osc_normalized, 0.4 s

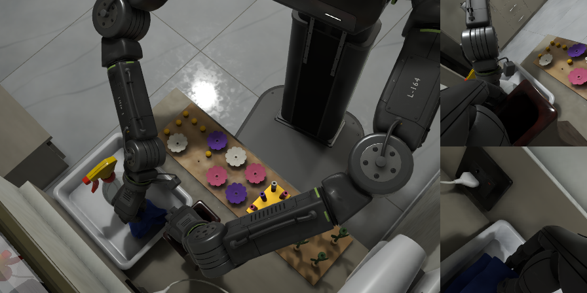R 589 -166 834, 0 0 -100, 100 -8 0, 8, tips 12 25 106, 19 46 107, 4 46 107, -11 39 103, -24 40 92. L 567 -5 964, 3 2 -100, 30 95 3, 56, tips 12 -7 105, 18 -75 105, 4 -75 105, -10 -74 102, -22 -80 90. Base. Camera 687 201 1912, -29 -25 -92, -52 85 -6

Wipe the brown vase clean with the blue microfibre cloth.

[-0.036, 0.037, 0.543, 0.150, 0.071, -0.074, 1.00, 0.000, 0.000, 0.000, 0.000, 0.000, 0.000, 0.000, 0.000, 0.000, 0.000, 0.000, 0.000, 0.000, 0.000, 0.000, -0.074, 0.034, 0.148, 0.145, -0.207, -0.363, -0.01, 0.000, 0.000, 0.000, 0.000, 0.000, 0.000, 0.000, 0.000, 0.000, 0.000, 0.000, 0.000, -0.006, 0.007, 0.004, 0.000, 0.000, 0.000]
